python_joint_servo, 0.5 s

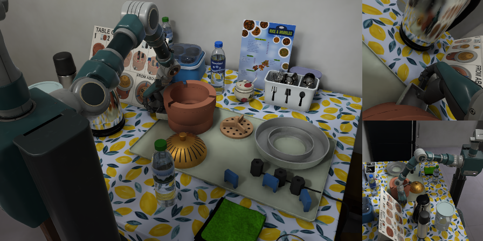R joints -41 117 -45 77 -141 -45 -125, 279 -613 39, -18 -3 -98, 90 40 -18, 27, tips 15 26 124, 24 64 124, 5 72 125, -10 43 56, -22 41 51. Torso joints 729. Base. Camera -560 183 845, 53 -60 -60, -77 -63 -4
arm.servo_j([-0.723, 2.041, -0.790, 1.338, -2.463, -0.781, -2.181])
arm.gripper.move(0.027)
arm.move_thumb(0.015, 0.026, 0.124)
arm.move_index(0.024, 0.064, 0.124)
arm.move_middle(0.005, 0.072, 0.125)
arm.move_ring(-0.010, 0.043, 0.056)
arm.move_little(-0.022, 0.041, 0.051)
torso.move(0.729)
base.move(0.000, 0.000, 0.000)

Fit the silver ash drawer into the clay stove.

arm.servo_j([-0.723, 2.041, -0.790, 1.338, -2.464, -0.780, -2.181])
arm.gripper.move(0.048)
arm.move_thumb(0.015, 0.016, 0.124)
arm.move_index(0.024, 0.080, 0.125)
arm.move_middle(0.006, 0.080, 0.126)
arm.move_ring(-0.010, 0.041, 0.062)
arm.move_little(-0.022, 0.039, 0.056)
